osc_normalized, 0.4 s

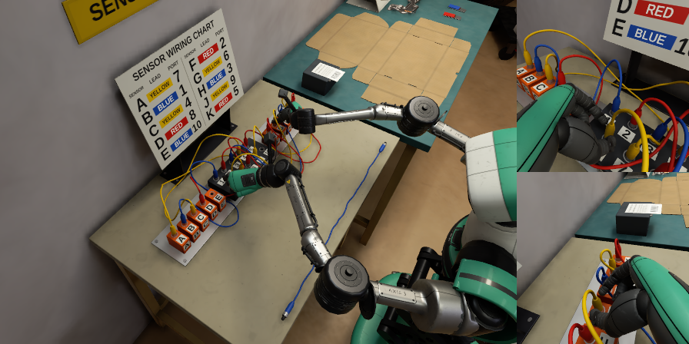R 791 -133 945, 67 5 -74, 5 -100 -2, 12, tips 15 28 124, 15 66 125, 7 44 72, -10 41 64, -21 39 59. L 778 147 921, 55 -35 -76, -57 -82 -4, 9, tips 16 -30 124, 15 -64 126, 6 -44 64, -10 -42 57, -22 -41 51. Base. Camera 346 692 1805, 33 -53 -78, -84 -55 2

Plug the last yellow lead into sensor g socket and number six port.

[-0.216, -0.020, 0.382, -0.008, 0.010, 0.015, 0.77, 0.000, 0.008, -0.002, -0.007, -0.003, -0.001, 0.000, 0.000, 0.009, 0.000, 0.000, 0.010, 0.000, 0.000, 0.000, -0.153, 0.093, 0.329, 0.000, 0.000, 0.000, 0.78, -0.006, -0.010, 0.000, 0.000, 0.000, 0.000, 0.001, -0.013, 0.033, 0.001, 0.008, 0.041, 0.004, 0.007, 0.042, 0.000, 0.000, 0.000]
